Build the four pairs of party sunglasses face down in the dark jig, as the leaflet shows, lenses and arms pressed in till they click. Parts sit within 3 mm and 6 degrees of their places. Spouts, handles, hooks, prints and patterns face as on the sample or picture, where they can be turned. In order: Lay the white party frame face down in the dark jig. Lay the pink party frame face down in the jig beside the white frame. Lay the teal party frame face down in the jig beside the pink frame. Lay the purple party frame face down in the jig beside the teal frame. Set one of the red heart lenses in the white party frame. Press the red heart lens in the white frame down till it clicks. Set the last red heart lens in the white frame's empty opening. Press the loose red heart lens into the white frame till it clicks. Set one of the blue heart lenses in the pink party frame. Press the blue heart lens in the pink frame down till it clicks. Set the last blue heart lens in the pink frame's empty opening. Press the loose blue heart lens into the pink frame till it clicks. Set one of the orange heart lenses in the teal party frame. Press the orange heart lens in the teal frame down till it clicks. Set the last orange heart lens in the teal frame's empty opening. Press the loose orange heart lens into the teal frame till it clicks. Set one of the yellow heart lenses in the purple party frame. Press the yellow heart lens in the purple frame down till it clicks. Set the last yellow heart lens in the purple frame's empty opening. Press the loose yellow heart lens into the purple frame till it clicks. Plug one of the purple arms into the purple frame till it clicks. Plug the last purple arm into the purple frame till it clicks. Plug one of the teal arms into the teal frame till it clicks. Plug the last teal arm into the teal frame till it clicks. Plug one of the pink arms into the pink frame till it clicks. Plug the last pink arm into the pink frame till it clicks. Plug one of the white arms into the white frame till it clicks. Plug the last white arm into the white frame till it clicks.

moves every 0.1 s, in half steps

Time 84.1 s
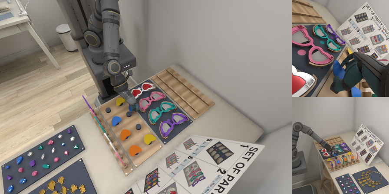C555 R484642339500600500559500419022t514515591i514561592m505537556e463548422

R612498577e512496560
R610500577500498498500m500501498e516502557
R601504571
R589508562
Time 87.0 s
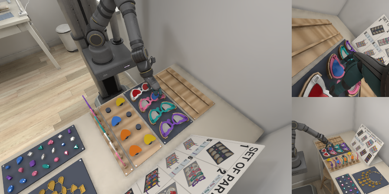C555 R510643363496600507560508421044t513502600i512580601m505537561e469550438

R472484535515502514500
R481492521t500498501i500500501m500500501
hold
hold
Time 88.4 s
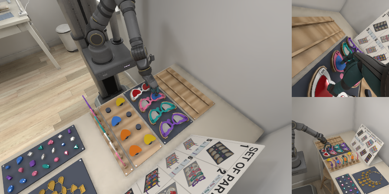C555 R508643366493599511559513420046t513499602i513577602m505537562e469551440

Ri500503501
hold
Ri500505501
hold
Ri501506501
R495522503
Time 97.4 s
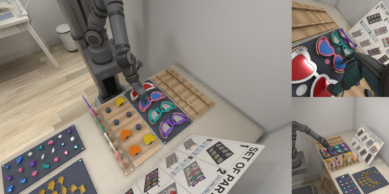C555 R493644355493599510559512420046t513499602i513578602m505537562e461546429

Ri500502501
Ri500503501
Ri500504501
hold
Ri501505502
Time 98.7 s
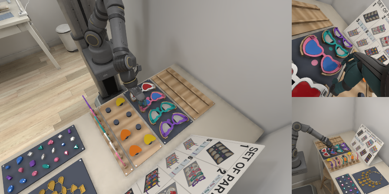C555 R492641344493599510559513420030t513510593i513569595m505537562e464549422

R483500353493500494500t500501497i500498496e531558404
R483500351491500494500t500501497i500498497m500500501e523566401
R483500351491500494500t500500499i500501500
R483500349491500494500t500504499i501497500m500500499
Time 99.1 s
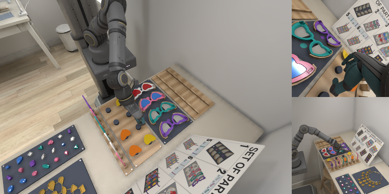C555 R490641320495600507559508420029t513510591i513568592m505537563e469559407

R483500351491500492500t500502500i500499500
R483504359491500492500t500502499
R486510376491500494500
R489516408493502494500m500500501
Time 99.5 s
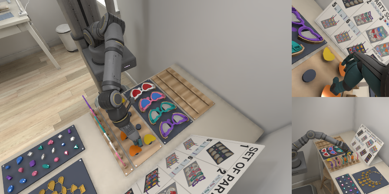C555 R487642298498600503559504419027t513512591i513567592m505537562e466572391

R493520437
R497516467
R498508483497500497500
hold
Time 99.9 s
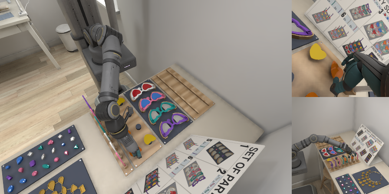C555 R487645290500600502559501419027t513512590i513567592m505537563e463579385

hold
hold
hold
R500508500
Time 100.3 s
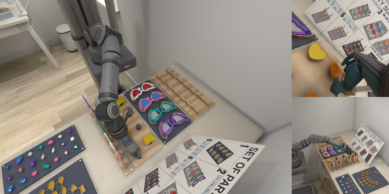C555 R487645289500600500559500419027t513512590i513567592m505537563e463579384

R502514500500498502500
R500518500
R500516500
R500510500500500500500
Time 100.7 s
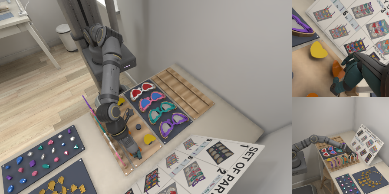C555 R487647289499600500560501420027t513512590i513567592m505537563e463580384

hold
hold
Rt500502500i500497500
Rt500504500i500495500
hold
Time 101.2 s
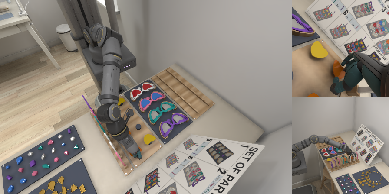C555 R487648289500600500559500420024t513514590i513564592m505537563e463580384

Ri501495500
Rt501502500i501495500
Rt500499500i500498499m500500499
Rt500502499i501496498m500500498
Rt499503499m500500497
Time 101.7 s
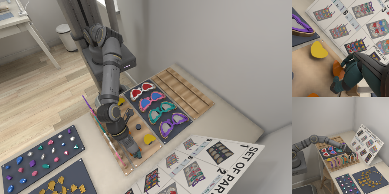C555 R487648289500600500559500420022t514514591i514561592m505537562e463580384

Rt500504499i501495499
R498492500t500505499m500500497
R500486502
R505476507m500500497
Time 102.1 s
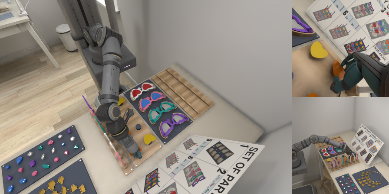C555 R487647289500600500559500420022t514515591i514562592m505537559e463580384

R512470519
R530470543e530464539
R549476568m500500498
R565484590
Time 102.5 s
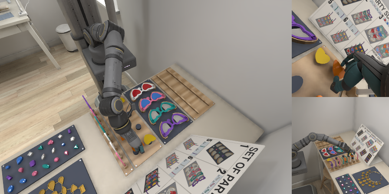C555 R491643295500600500559500420022t514515591i514562592m505537556e467575389

R574492604
R579496609m500500498
R580500611
R580500613500498500500e527460586
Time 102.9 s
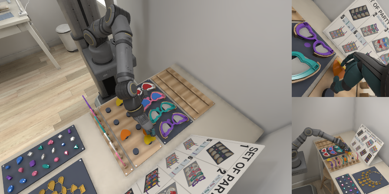C555 R503642312500600500559500419022t514515591i514562592m505537554e472566402

R580500613m500501498e525466585
R580500611e523474585
R577500609e520480580
R571504599e517486573
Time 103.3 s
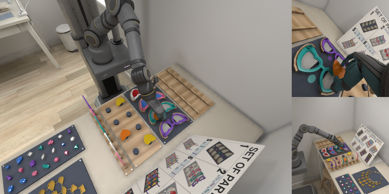C555 R515642330500600500560500420022t514515591i514562592m505538552e476561416

R561508587e515492563
R545514565e513498544
R530516543e511502527
R515514524e505504513
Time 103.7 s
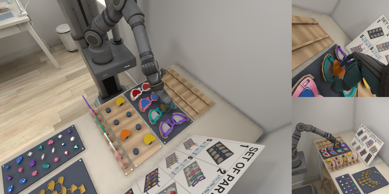C555 R523643341500600500560500420022t514515591i514562592m505538552e478560424

Re503502507
hold
hold
hold
R498506498i501493498
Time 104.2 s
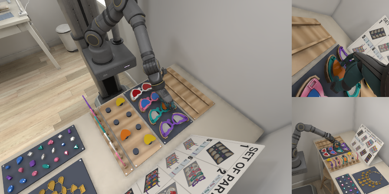C555 R525645343500600500560500420022t514515591i514562592m505538552e478560425

R498514498t500506498
R498516498500500498500t500507498i501492497
R498514498t500505499i500494498
R498508498t500502500i500498500
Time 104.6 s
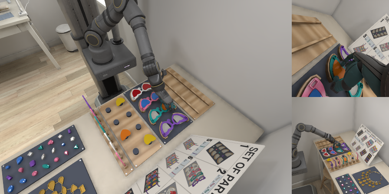C555 R525647343500600500560500420022t514515591i514562592m505538552e478561424

Rt500499500i500501500
Rt500498500
Rt500497500i500503500
Rt500498500
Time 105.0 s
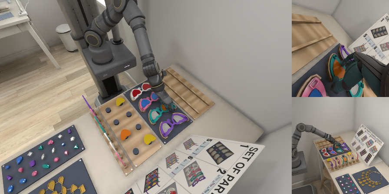C555 R525647343501600500560500420024t514514591i514563592m505538552e478561423

Ri500503500
R498496500t499495501i499509501m500499503
R498490502t499499500i499506500m500499505
R494478507507500506500t499494502i499510502
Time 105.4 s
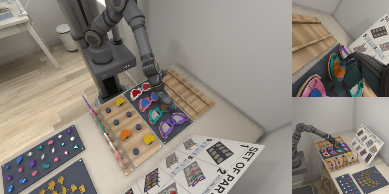C555 R525647343501600500560499420031t513510592i513570593m505537555e478560423

R488466518514500511500t500491508i500511509m500500505
R477466532519500514500t500490510i500507510m500500505
R468472542521500517500i500504507
R472482535516500512500m500500503
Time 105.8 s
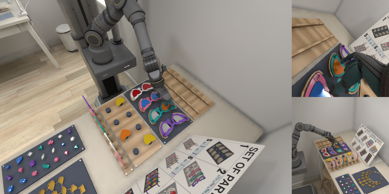C555 R522642347494600508560510420045t513501601i513580602m505537561e478559427

Rt500498501
hold
hold
hold
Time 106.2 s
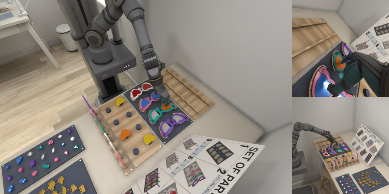C555 R520641350491599512559515421047t513499602i513580603m505537562e477559429

hold
R500506498
R503514497500502500500
R503522497
R500524498e513516497
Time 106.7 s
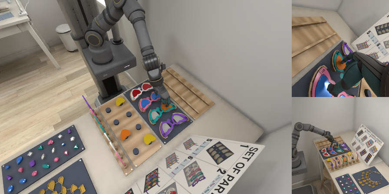C555 R520643350491599512559515420047t513499602i512579603m505537562e478559428

R498526500e511514496
R498530500
R498530500
R498530502
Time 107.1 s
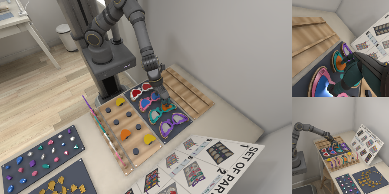C555 R520644349494599509559511420046t513499602i512577602m505537562e479560428

Ri501503501
hold
Ri501504502
Ri501505502
R496522501
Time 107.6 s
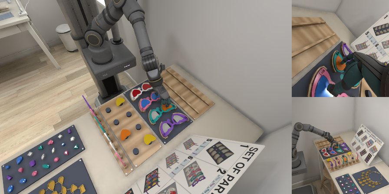C555 R521644349494599509559510420046t513499602i513577603m505537562e478560428

R496508501i501506501
R494490499t500502498i500502497
R479486485507500506500t500507493i500494490
R459482464503500503500t500513489i500490488
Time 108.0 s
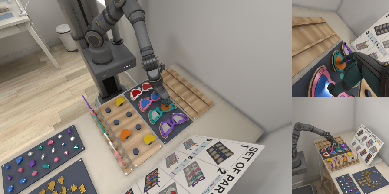C555 R520643349492599511559513420043t513501600i513576600m505537562e478560428

R433484441498500500500t500509494i500493496
R413492422495500497500t500504499m500500499
R401496409493500494500t500499498i500498498m500500501e469488436
R396498404493500494500t500501497i500498496
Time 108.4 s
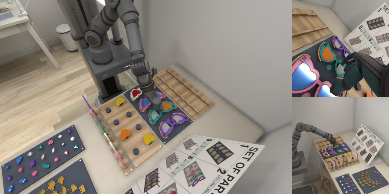C555 R508641338493599509559511420031t513510594i513569595m505537562e474557421

R394498403491500494500m500500501
R394500403491500494500t500500499i500502500
R394500403491500494500t500505499i500496499m500500499
R395502406491500494500t500501500i500499500e467518427
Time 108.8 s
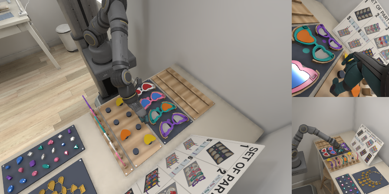C555 R492641323497600505559506420029t513511591i513568592m505537563e468557409

R404506414493500494500
R416510425493500496500t500499500i500501500
R438516444495500497500
R459520463m500500501
